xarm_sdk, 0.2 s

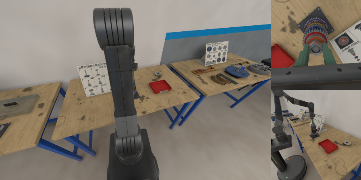R 541 -61 231, 0 0 -100, 39 92 0, 29. Camera -86 -12 688, 70 -10 -70, -14 -99 0
arm.set_servo_cartesian([540.7, -60.6, 231.4, -179.9, -0.3, 157.1])
arm.set_gripper_position(225)

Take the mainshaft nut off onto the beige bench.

arm.set_servo_cartesian([540.1, -61.5, 237.0, -180.0, 0.1, 160.4])
arm.set_gripper_position(8)
